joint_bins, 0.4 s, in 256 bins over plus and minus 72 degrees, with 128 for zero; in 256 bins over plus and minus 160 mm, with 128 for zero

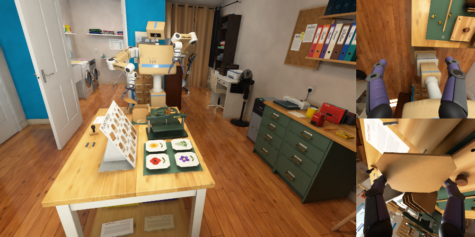R joints 64 44 -80 104 -79 -50 23, 453 -327 942, 47 -18 -86, -41 82 -40, 126, tips 0 -71 147, 0 71 147. L joints 124 10 -104 90 -83 33 -102, 389 127 1183, 0 0 -100, 0 -100 0, 126, tips 0 75 146, 0 -74 147. Torso joints 616. Base. Camera 2026 -308 1464, -87 25 -41, 26 97 5

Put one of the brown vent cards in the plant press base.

150 121 97 121 125 148 201 224 128 128 128 128 128 128 128 128 128 128 128 128 128 255 128 128 128 128 128 128 128 128 128 128
